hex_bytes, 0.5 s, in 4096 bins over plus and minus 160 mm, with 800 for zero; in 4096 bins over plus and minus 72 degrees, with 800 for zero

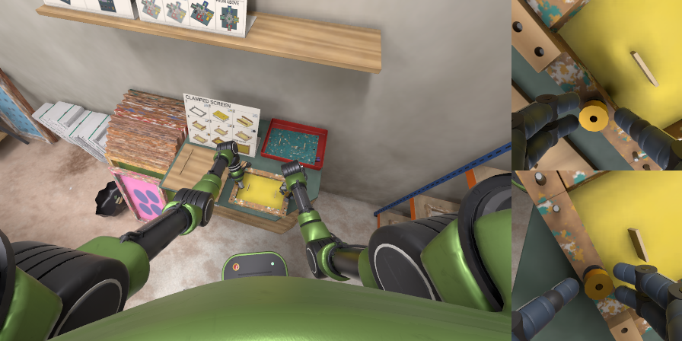R 166 931 358, -17 98 12, -79 -21 57, 31, tips 0 -25 145, 12 23 147, -12 23 146. L -97 933 429, -4 100 5, 51 6 -86, 31, tips 0 25 146, 12 -24 147, -12 -23 147. Base. Head -5 62. Camera 986, 0 88 47, 100 0 0

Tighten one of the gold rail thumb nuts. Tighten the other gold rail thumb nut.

7D681580080494419EC1A8008008008008008008008008008177ED7FE7F77A716CC07800800800800800800800800800800800800800800
